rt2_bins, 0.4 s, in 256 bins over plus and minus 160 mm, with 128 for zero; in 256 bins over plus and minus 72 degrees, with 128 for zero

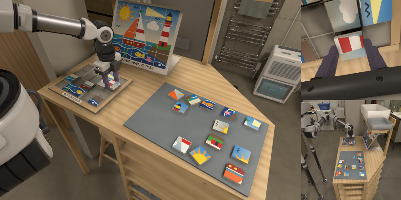R 681 192 42, 0 0 -100, 100 -4 0, 47. Base. Camera 222 -266 539, 62 36 -69, 50 -87 -1

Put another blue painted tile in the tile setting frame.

0 129 129 121 128 128 128 157 128 128 128
